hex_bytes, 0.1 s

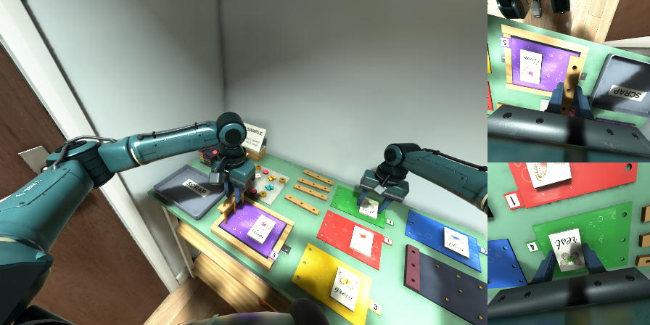R 422 490 400, 1 100 0, -83 1 56, 50. L -29 397 362, 0 100 -1, -82 1 57, 21. Base. Camera 1307, 0 61 79, 100 0 0

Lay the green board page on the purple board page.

800800800800800800AA17F6807824800800800EA4800800800
